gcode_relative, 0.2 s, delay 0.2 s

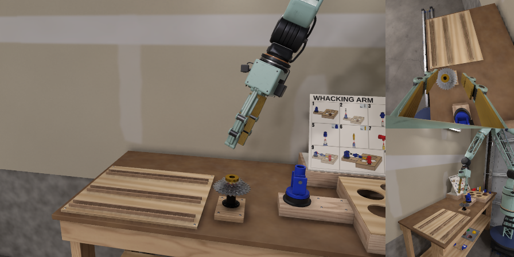R 463 558 226, -7 38 -92, 95 -26 -18, 80. Base. Camera -468 508 519, 94 19 -27, 20 -98 1

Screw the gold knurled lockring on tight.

G4 P0
